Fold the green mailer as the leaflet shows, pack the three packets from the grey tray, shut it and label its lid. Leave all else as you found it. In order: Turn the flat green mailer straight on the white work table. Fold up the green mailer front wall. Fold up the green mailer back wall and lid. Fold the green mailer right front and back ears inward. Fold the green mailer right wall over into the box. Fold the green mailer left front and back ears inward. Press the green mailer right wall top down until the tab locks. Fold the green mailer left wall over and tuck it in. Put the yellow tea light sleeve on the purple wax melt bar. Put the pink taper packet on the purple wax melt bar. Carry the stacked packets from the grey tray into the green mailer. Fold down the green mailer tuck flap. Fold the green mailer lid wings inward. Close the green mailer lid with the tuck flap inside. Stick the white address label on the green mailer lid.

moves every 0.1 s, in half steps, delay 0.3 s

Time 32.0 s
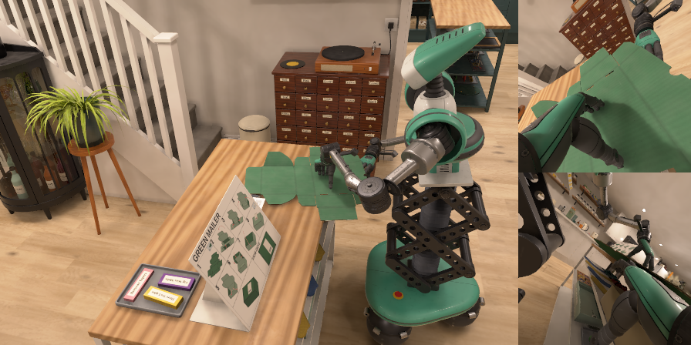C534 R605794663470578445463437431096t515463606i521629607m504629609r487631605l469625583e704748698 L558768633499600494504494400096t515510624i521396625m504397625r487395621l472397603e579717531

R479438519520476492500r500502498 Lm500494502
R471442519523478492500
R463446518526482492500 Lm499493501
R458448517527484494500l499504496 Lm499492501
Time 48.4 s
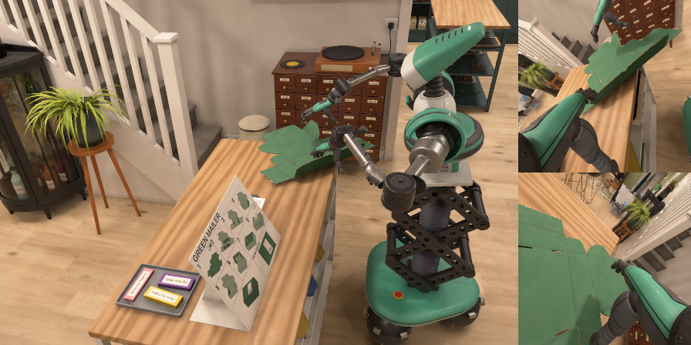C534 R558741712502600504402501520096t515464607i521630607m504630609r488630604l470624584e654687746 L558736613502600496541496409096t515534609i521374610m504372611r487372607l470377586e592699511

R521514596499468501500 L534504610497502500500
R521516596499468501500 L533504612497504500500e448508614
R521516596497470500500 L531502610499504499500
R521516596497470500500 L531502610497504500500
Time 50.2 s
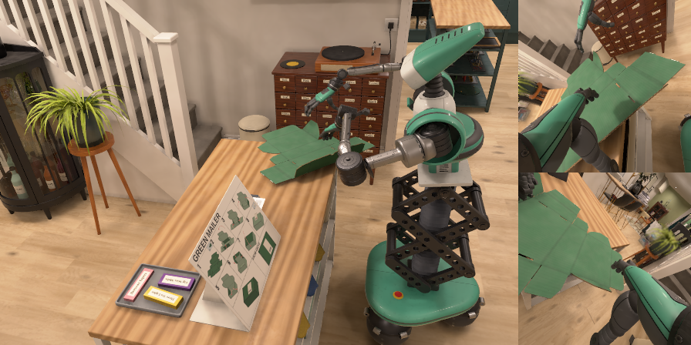C534 R567748753500600500403500474096t515464606i521630607m504630608r488630604l470624584e672690747 L573746666503600491536490407096t515534609i521374610m504372611r487372607l470377586e567711564

hold
Re499512499
hold
R501502499e503518497
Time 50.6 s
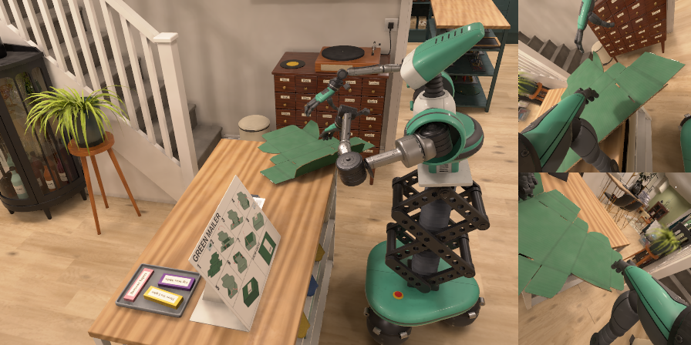C534 R567748753500600500403500474096t515464606i521630607m504630608r488630604l470624584e672692747 L573746666503600491536490407096t515534609i521374610m504372611r487372607l470377586e567711564

Re501518499
hold
Re499518499
Re500524497
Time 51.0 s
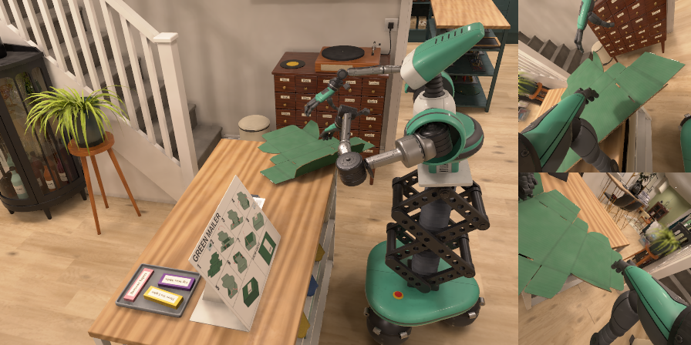C534 R567748753500600500403500474096t515464606i521630607m504630608r488630604l470624584e672694747 L573746666503600491536490407096t515534609i521374610m504372611r487372607l470377586e567711564

Re497526497
Re499528496
Re497536494
Re495544491
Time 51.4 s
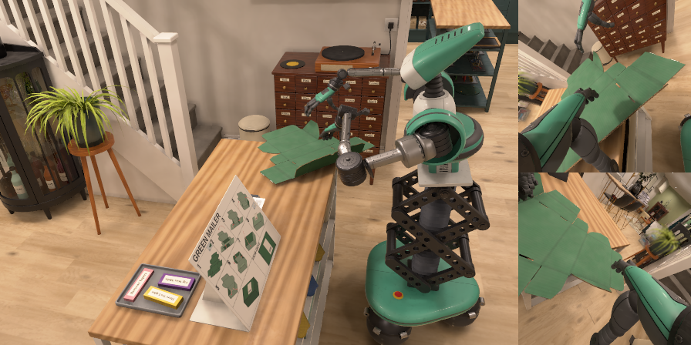C534 R567749753500600500403500474096t515464606i521630607m504630608r488630604l470624584e672698747 L573746666503600491536490407096t515534609i521374610m504372611r487372607l470377586e567712564

Re493548490
R500504500e496546487 L501518499t500502498i500498498m500498498r500498498l500498498
R503516500e496536490 L502556493
R504520499e502520493 L502584490499500499500
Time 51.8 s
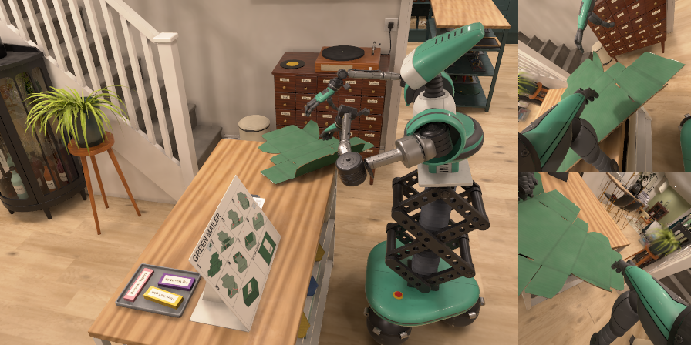C534 R567749753500600500403500474096t515464606i521630607m504630608r488630604l470624584e672705745 L573746666503599491536490407096t515534609i521374610m504372611r487372607l470377586e567712564

R504526499 L502596490
R504524499 L502580493497502500500
R504526499 L502552496
R504524499 L501528499500500500500
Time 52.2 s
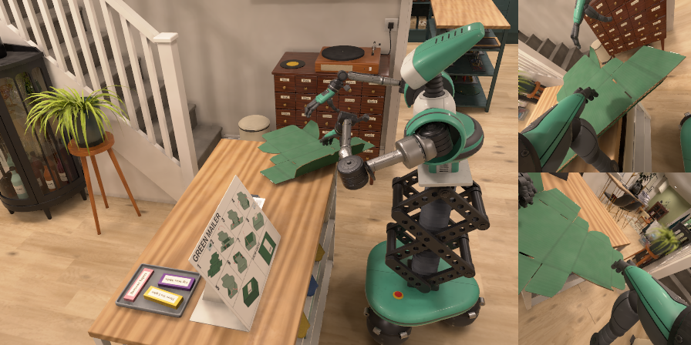C534 R568751753500600500403500474096t515464606i521630607m504630608r488630604l470624584e671712743 L574756665504599490536489407096t515535607i521372608m504370609r487371606l470376585e569715562

R504526499 L500520500
R504526499 L500520500e501502499
R504526499 L500520500
R504520499 L500520500
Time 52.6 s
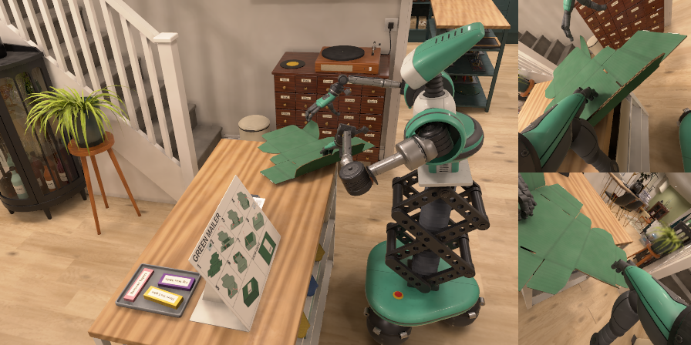C534 R568756753500600500403500474096t515464606i521630607m504630608r488630604l470624584e672714743 L574768664504599489535488407096t515535607i521372608m504370609r487370606l470376585e571720561

L501524499
R504508504 L500524497
R515518510500502500500 L500522497m500500503
R525526515499504499500
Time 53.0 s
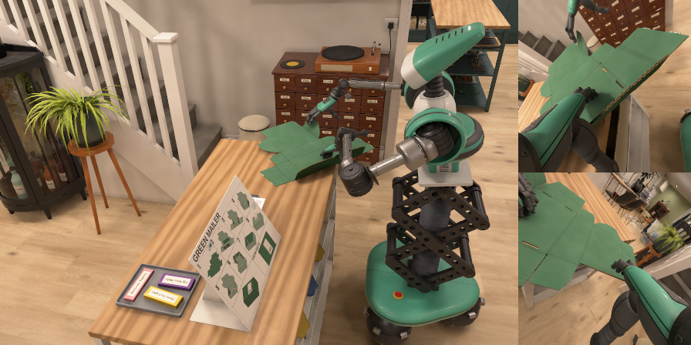C534 R569761752500600500403500474096t515464606i521630607m504630608r488630604l470624584e673715742 L574771664504599491535490407096t515535607i521372608m504371608r487370605l470376585e571721561

R531528515499506499500 Lm500501504
R526530514499508501500
R519538509498506507500 Lm500502504
R514542506498506510500 Lm500502504
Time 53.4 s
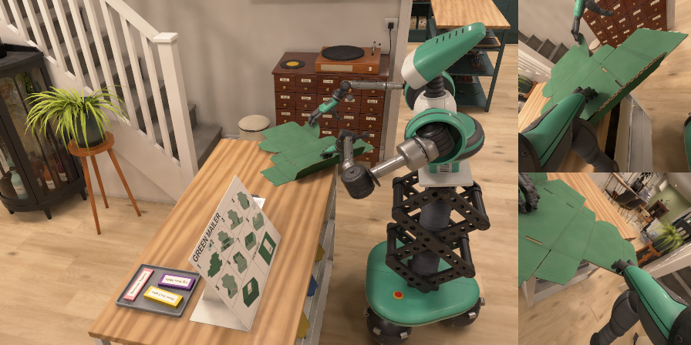C534 R572764753500600500403500475096t515464606i521630607m504630608r488631604l470624584e676714742 L574772664502600494536494407096t515535607i521371608m504370607r487370605l470376585e572722559

R510544505498506513500
R506544503497506514500 Lm500502505
R503546500497506517500m500498501
R499546499496506520500
